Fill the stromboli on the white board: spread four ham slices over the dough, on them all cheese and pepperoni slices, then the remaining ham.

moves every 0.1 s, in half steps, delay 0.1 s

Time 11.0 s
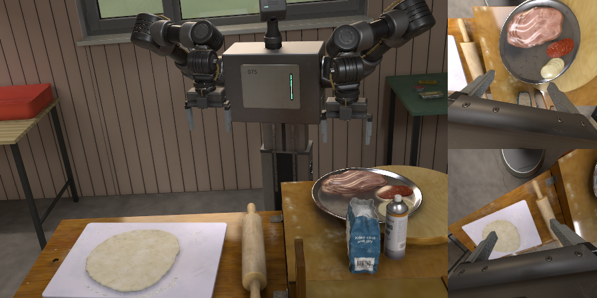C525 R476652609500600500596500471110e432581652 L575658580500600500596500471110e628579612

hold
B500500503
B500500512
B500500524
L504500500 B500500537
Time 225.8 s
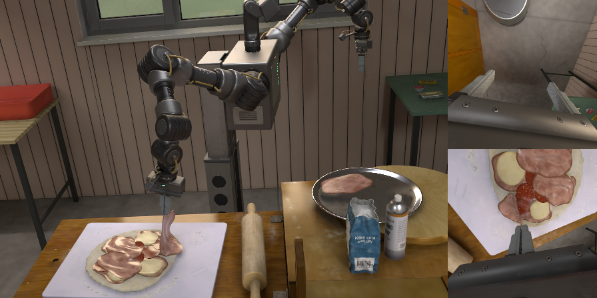C525 R433711584484599505405483525001e439603629 L637669790500600500520500598110e600590840

R398590526494500502500e497526482
R400580525493498503500e485536491
R407570522490498502500
R425550519490498502500
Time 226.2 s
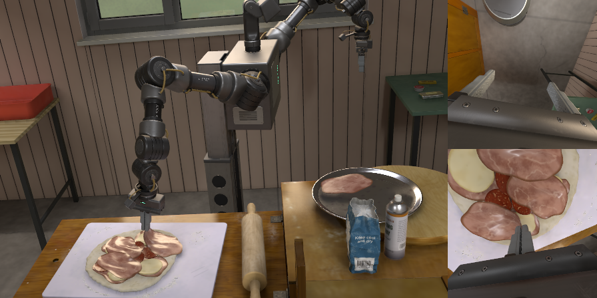C525 R414728589483599501405483525001e436610627 L637669790500600500520500598110e600590840

R445534515492500501517
R469514509496500502500
hold
hold
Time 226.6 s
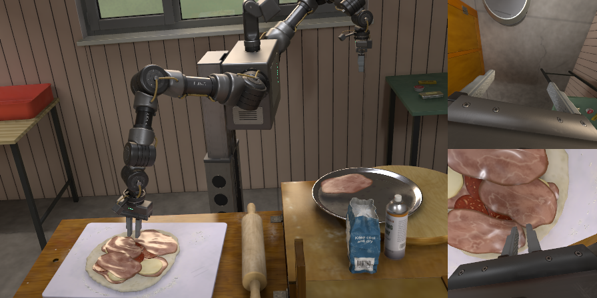C525 R404734591483598497405484526018e430617631 L637669790500600500520500598110e600590840

hold
hold
R500500500
hold
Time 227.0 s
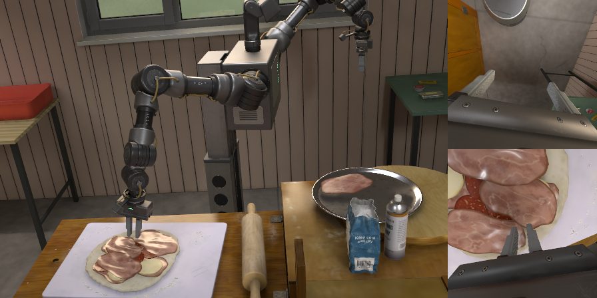C525 R405734591483598497405484526018e431617631 L637669790500600500520500598110e600590840

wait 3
R499500498
R501500497
hold
hold
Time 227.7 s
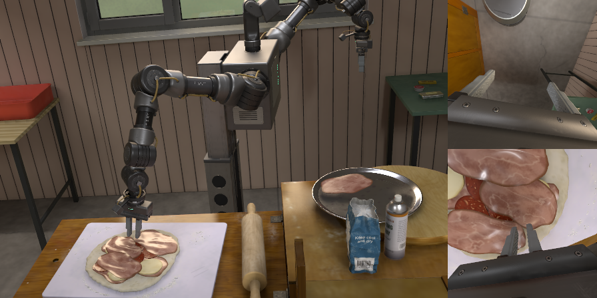C525 R405734591483598497405484526018e431617631 L637669790500600500520500598110e600590840

hold
R506484498498500505503
R515464494498500510508
R538436486495500515500e549426477
